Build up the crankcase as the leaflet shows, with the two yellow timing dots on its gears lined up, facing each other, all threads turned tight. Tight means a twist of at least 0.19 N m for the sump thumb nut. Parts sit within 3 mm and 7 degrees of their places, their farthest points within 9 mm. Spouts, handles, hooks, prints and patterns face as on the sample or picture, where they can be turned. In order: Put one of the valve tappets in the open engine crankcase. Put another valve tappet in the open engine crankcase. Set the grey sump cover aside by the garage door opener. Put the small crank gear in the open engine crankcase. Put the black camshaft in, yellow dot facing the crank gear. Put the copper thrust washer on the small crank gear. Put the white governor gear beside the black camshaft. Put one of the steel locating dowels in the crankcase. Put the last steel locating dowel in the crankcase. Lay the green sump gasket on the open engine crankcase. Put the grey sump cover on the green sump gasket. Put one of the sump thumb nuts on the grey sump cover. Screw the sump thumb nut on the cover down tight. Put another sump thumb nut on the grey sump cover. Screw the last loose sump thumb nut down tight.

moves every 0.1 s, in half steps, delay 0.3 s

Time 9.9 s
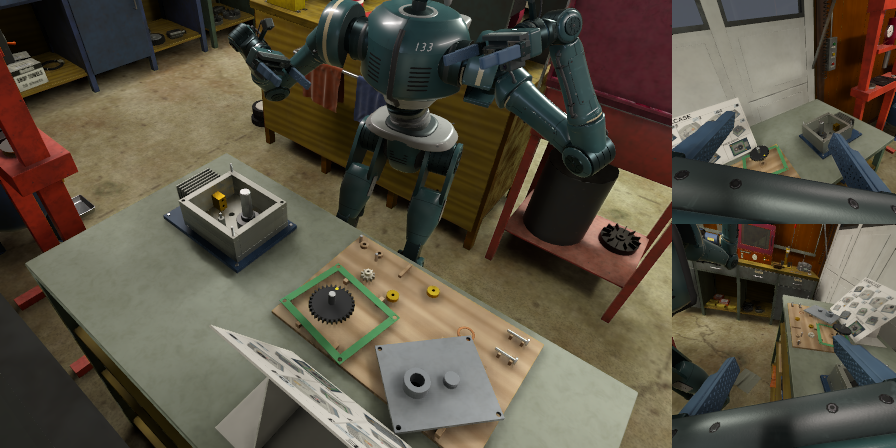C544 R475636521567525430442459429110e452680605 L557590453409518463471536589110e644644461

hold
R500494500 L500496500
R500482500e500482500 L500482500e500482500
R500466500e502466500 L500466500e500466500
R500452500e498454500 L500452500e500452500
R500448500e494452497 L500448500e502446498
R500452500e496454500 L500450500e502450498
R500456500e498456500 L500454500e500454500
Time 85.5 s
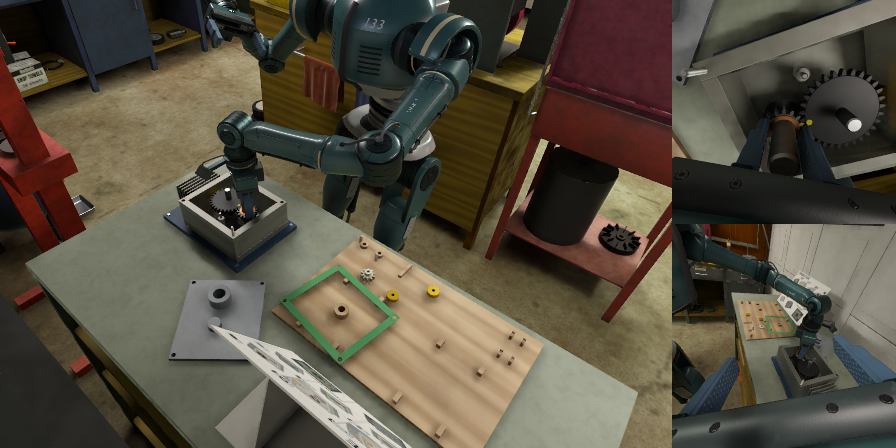C544 R443615527540525412422459453110e450659614 L449682452500600499469501595034e520625425

hold
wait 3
L500486500
L500466500498500502500
L498436498493496509500
L499418494488492517500
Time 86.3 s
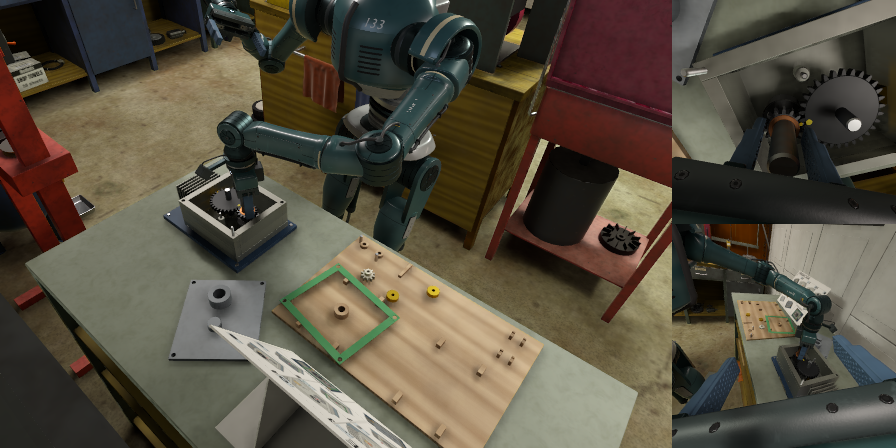C544 R443615527540525412422459453110e450659614 L449681452500600499469501595042e520624424

L520426482483490524500
L546452469482488528496
L568478458482486530500
L580496453482486528500
L587510450483488526496
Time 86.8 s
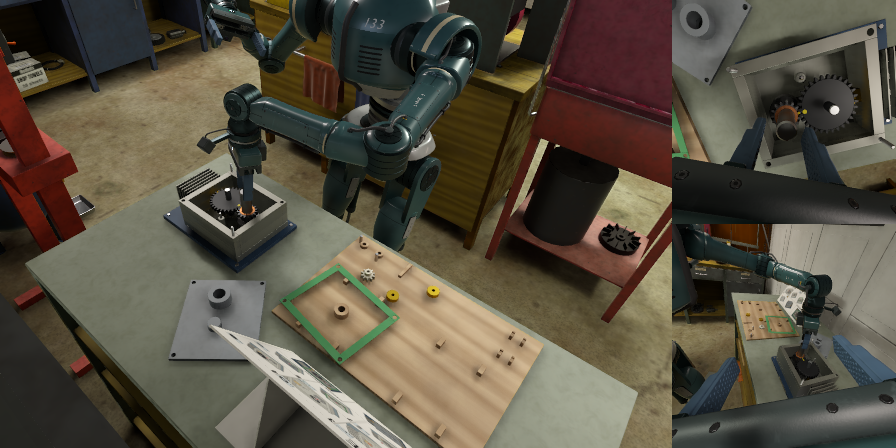C544 R442615527540525412422459453110e450659614 L452665449486598489463506593042e529617418

L591516449485490524500
L595520451489490521496
L596522453494488515500e635490498
L596524453499488508497
L598524454504490502500
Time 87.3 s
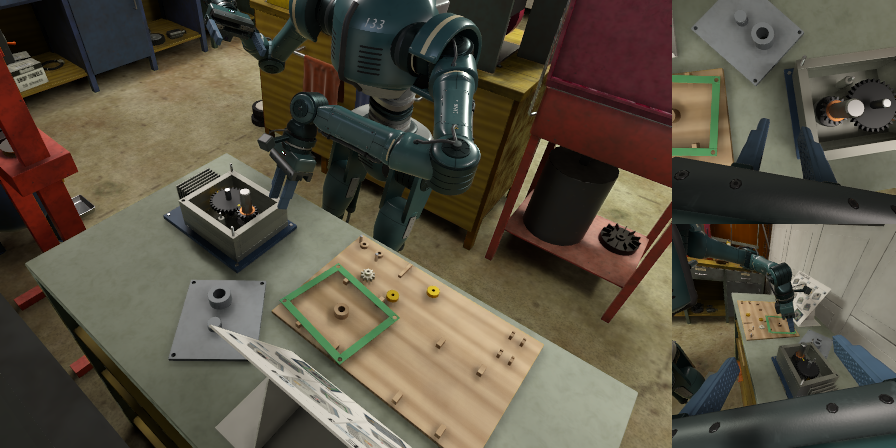C544 R443615527540525412422459453110e450659614 L474665436464589473451507587031e562619411

L598528454508490497500
L598530454511488493500
L598536456511488489500
L594544459512488487500
L572562471511488489500
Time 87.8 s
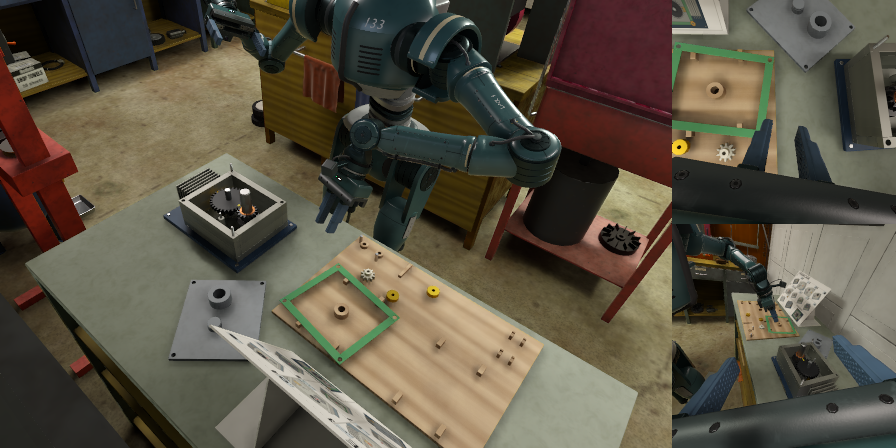C544 R443615527540525412422459453110e450659614 L499672424463588471442502582027e594613417

L547574482511488491500
L521564493507492495500
L506544499502496496500
L500522500
hold
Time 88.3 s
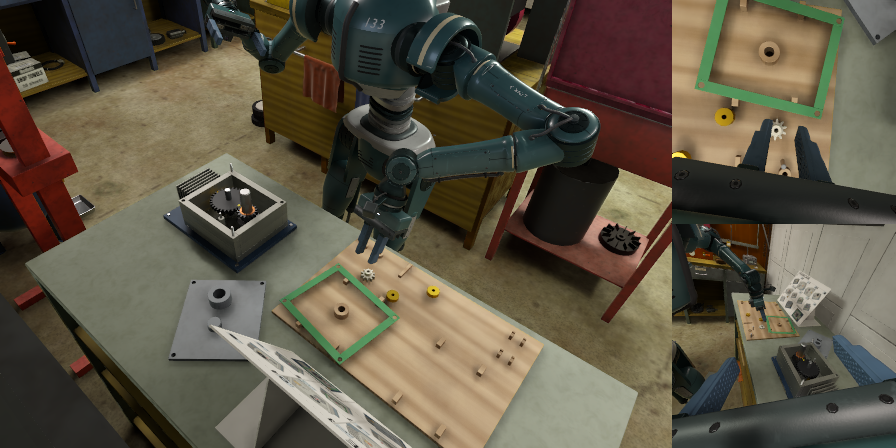C544 R443615527540525412422459453110e450659614 L518687416474594478434499575027e603610421

L500500500
hold
L500500500
L500510500
L500520500
L500524502
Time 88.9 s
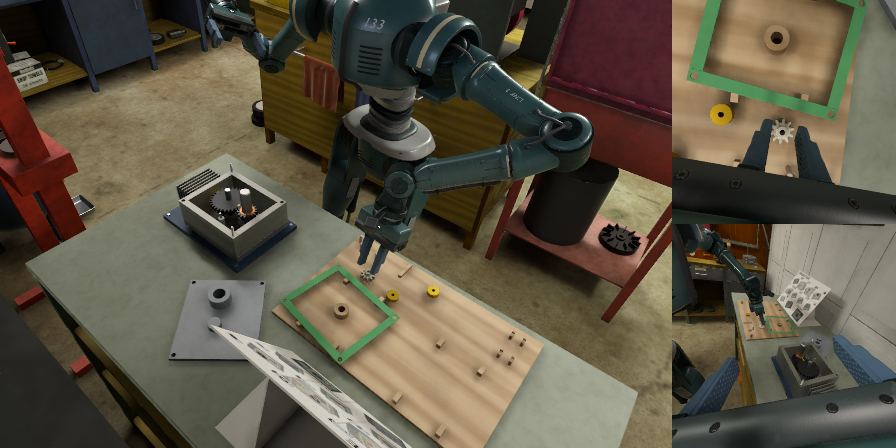C544 R443615527540525412422459453110e450659614 L518691416475594478433500575027e602611421

L500522502
L500514500
hold
hold
L500498500500500502485
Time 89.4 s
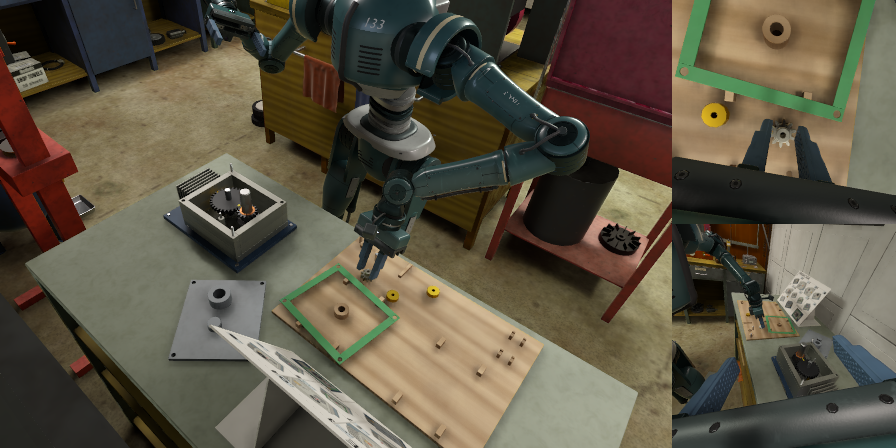C544 R443615527540525412422459453110e450659614 L518696416475594478433500575027e601613420

hold
L500500500
hold
hold
hold
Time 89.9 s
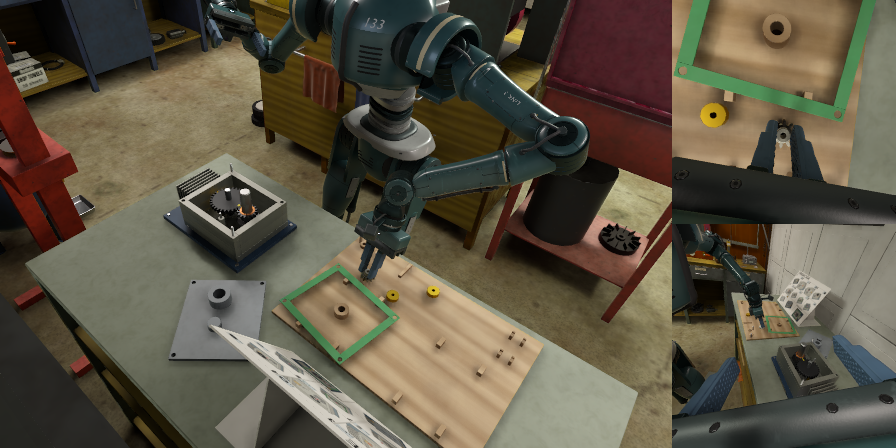C544 R443615527540525412422459453110e450659614 L518696416474594478433499575014e601613420

L500486500
L498468500
L496438500496500503500
L488418503493500509500
L458416511492502513500
L429430522492502513500
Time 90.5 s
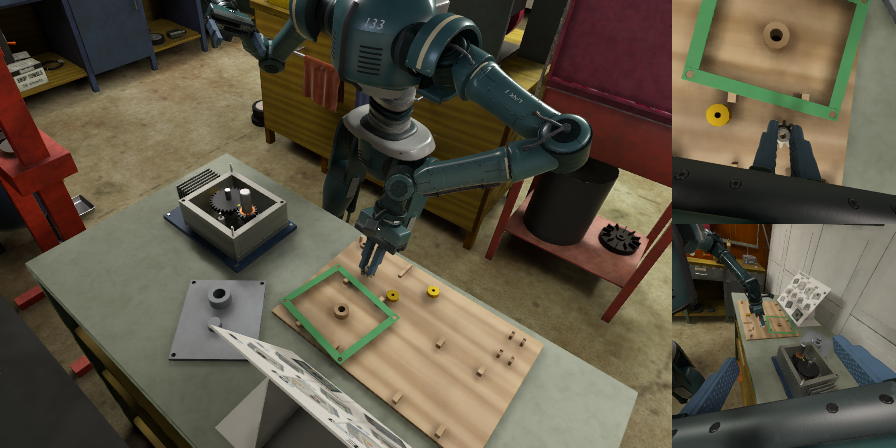C544 R443615527540525412422459453110e450659614 L518690416473593477433500575014e603611421

L408446529490502513500e432522463
L400458530490502513500
L397464532490502513500
L397470534493502511500
L397472536495502507500
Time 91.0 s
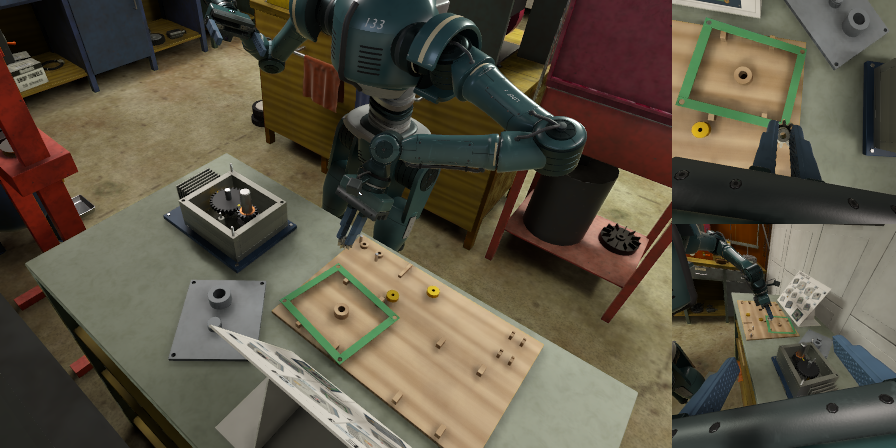C544 R443615527540525412422459453110e450659614 L499672421462587470435498576014e592613416

L399476536497502506500
L399476536500502502500e382510494
L399476536500502498500e381500500
L401478538503502494500
L403480538505502493500
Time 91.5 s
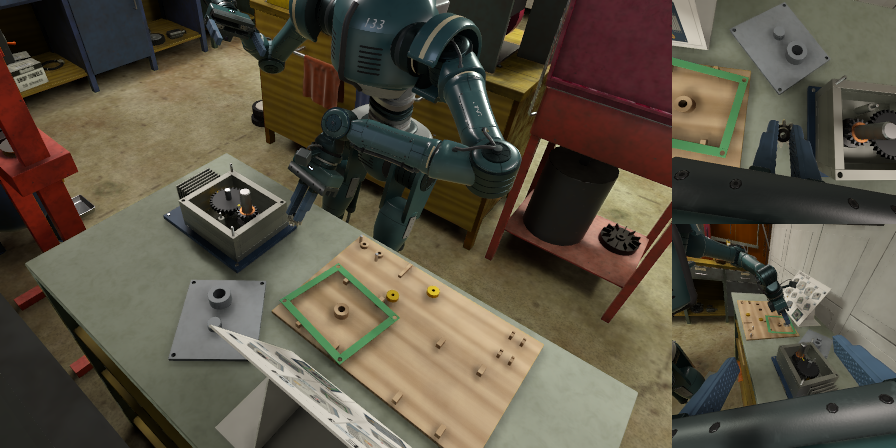C544 R443615527540525412422459453110e450659614 L472665431456583467436497577014e562620411

L401482538507502491500
L401486538507502489500
L403498538510502487500
L409516537510502485500
L439548525508500487500
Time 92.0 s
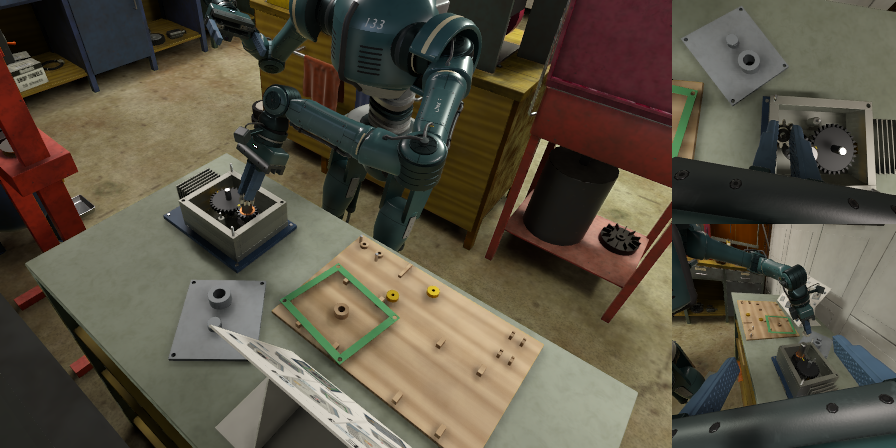C544 R443615527540525412422459453110e450659614 L446660441463588471437499578014e531619417

L472574513507500491500
L494570503505502495500
L500548500
L500522500500500500500
hold
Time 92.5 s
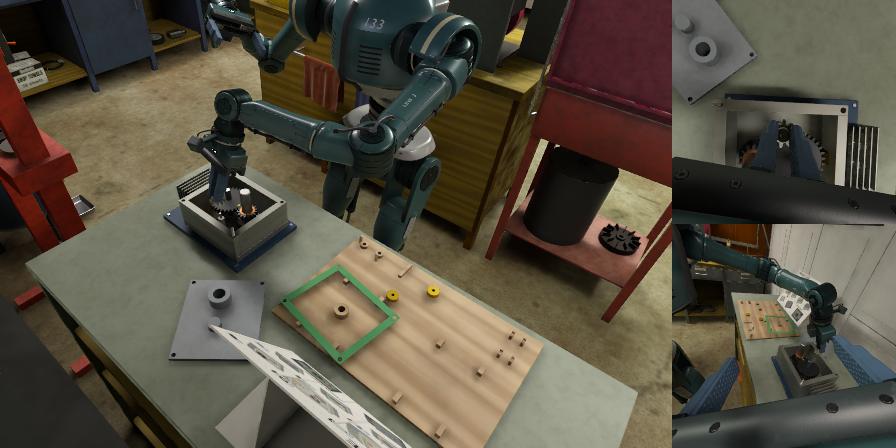C544 R443615527540525412422459453110e450659614 L432672447473594478438501578014e516623427

hold
L500504498500502500500
L500508498502504500500
L502510500502504500500
L502510500
L500510500
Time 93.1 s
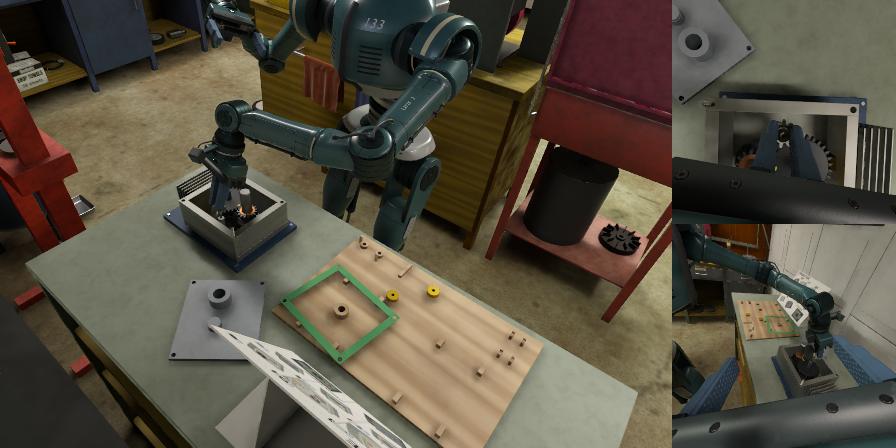C544 R443615527540525412422459453110e450659614 L432675447473594478439501579014e517624427

L500510500
hold
hold
hold
L500506500
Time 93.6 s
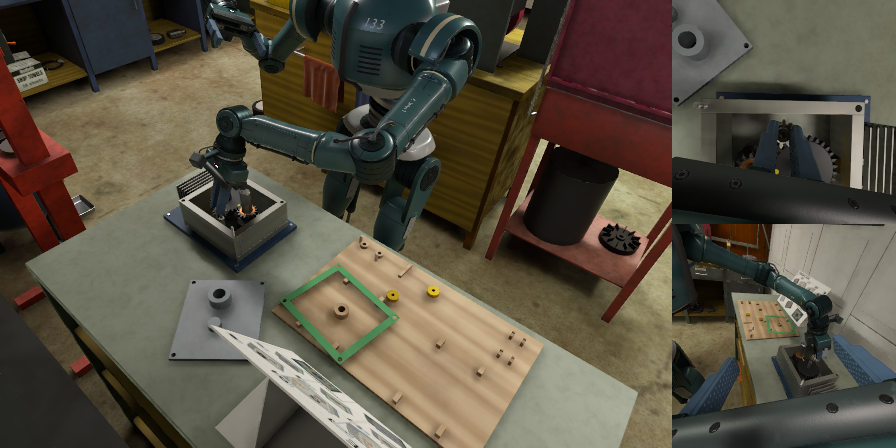C544 R443615527540525412422459453110e450659614 L433678447472594479440500580014e517626427

L500512500
L500514500
L498512500
L500508500
hold
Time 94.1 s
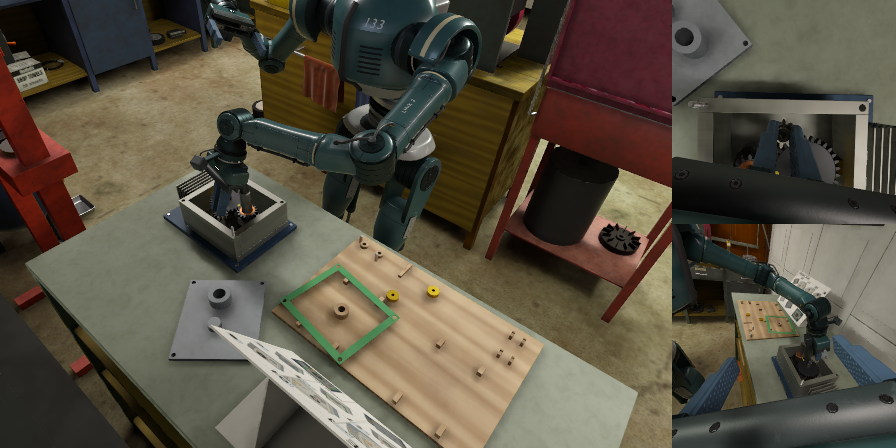C544 R443615527540525412422459453110e450659614 L433680447472594479440500580014e517626427

hold
L500502500500500498510
hold
hold
hold
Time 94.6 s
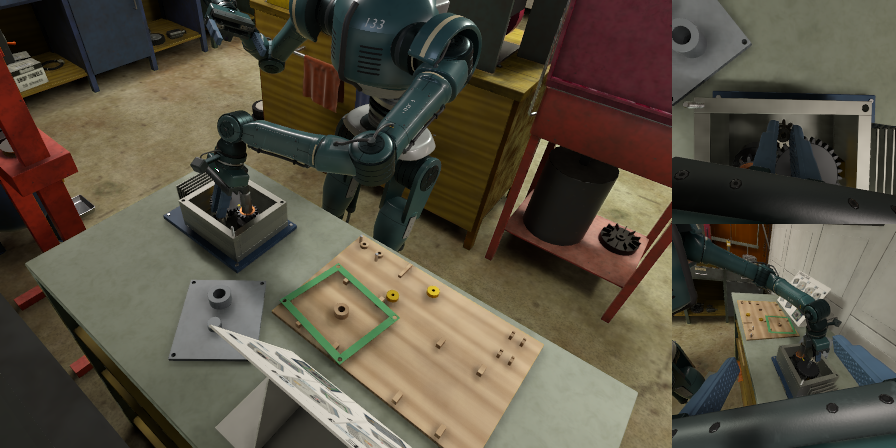C544 R443615527540525412422459453110e450659614 L433681447472594479440500580019e517627427

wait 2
L500484500500502502500
L498464500500504504497
L498434500497510506500
L502414498497518510500
L529416493494524515500
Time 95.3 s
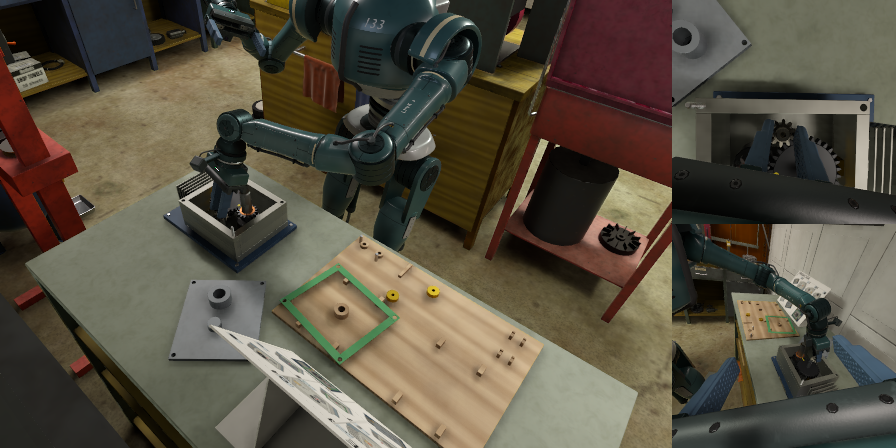C544 R443615527540525412422459453110e450659614 L432677447471593479441500581021e517625427

L562436485494528519500
L587464480492528519500e614488443
L601488478492526517500e629494451
L605506479492524515500
L607516479492522513500
